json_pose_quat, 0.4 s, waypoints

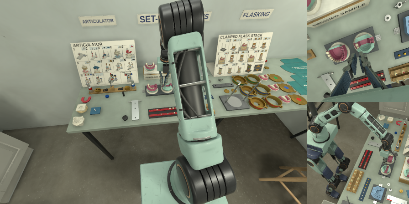R 599 -9 90, 1 0 -100, -9 -100 -1, 10. Base. Camera -6 127 674, 61 -7 -79, -11 -99 0
{"arm": {"position": [0.599, -0.009, 0.090], "rotation": [0.003, -0.999, 0.046, -0.005], "gripper": 0.010}, "base": [0.000, 0.000, 0.000]}

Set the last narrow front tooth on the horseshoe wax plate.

{"arm": {"position": [0.505, 0.008, 0.089], "rotation": [0.002, -0.937, 0.351, -0.001]}}
